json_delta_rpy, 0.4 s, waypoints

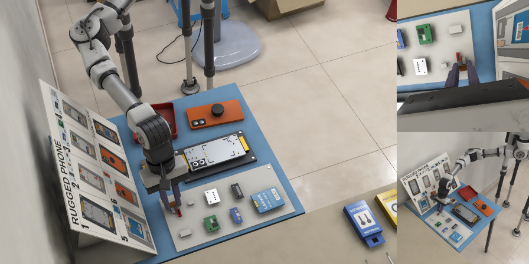R 868 -221 25, 35 3 -94, 8 -100 0, 19. Camera 1444 -333 1126, -56 18 -81, 34 94 -2

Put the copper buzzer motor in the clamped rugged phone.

{"arm": {"position": {"x": -19.4, "y": 33.7, "z": 48.0}, "rotation": {"roll": 0.0, "pitch": -0.1, "yaw": -0.6}, "grip": 0.14}}
